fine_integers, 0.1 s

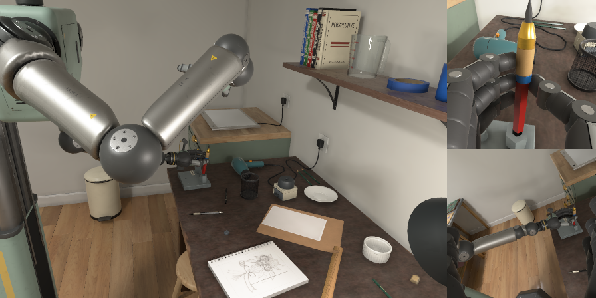R 497 -57 1354, -12 96 -25, 92 1 -38, 126, tips 0 -75 145, 23 74 147, 0 74 147, -23 74 147. L 580 369 896, 96 18 -20, 18 -98 -2, 7, tips 0 14 144, 23 -12 146, 0 -11 146, -23 -11 147. Base. Camera 317 -981 1520, 23 89 -38, 97 -24 3
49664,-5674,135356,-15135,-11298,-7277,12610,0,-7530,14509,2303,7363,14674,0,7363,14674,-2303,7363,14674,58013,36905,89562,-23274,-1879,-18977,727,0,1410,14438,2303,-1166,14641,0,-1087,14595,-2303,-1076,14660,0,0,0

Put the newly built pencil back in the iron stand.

49629,-5660,135376,-15139,-11310,-7280,12610,0,-7528,14510,2303,7360,14675,0,7361,14675,-2303,7361,14675,57941,37110,89176,-23537,-1833,-18814,0,0,-1026,13209,2303,512,13862,0,582,13722,-2303,499,13984,-4,0,3
